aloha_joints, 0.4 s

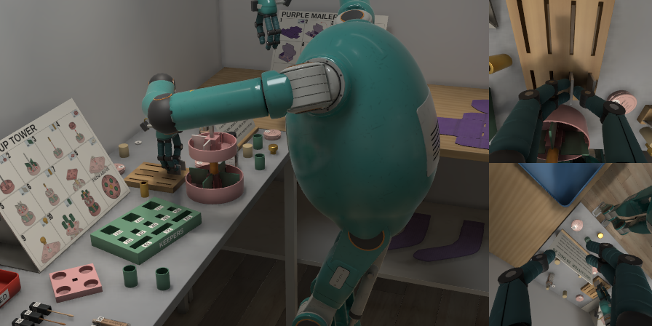R joints 97 100 -60 122 116 -100 -87, 338 -330 307, -1 0 -100, -72 69 1, 46, tips 0 -32 145, 12 31 147, -12 31 147. L joints 84 36 -72 84 -98 87 -26, 484 66 46, -7 1 -100, -1 -100 -1, 3, tips 0 11 146, 12 -9 147, -12 -8 147. Torso joints 468. Base. Camera -414 1702 914, 35 -84 -42, -93 -37 -4
[1.467, 0.631, -1.250, 1.473, -1.703, 1.523, -0.447, 0.02, 0.000, 0.011, 0.146, 0.012, -0.009, 0.147, -0.012, -0.008, 0.147, 1.700, 1.749, -1.052, 2.138, 2.028, -1.739, -1.526, 0.36, 0.000, -0.032, 0.145, 0.012, 0.031, 0.147, -0.012, 0.031, 0.147, 0.468, 0.000, 0.000, 0.000]

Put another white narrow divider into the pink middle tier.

[1.478, 0.637, -1.244, 1.481, -1.693, 1.535, -0.443, 0.00, 0.000, -0.016, 0.130, 0.012, 0.012, 0.137, -0.012, 0.010, 0.137, 1.700, 1.749, -1.052, 2.138, 2.028, -1.739, -1.526, 0.37, 0.000, -0.032, 0.145, 0.012, 0.031, 0.147, -0.012, 0.031, 0.147, 0.468, 0.000, 0.000, 0.000]
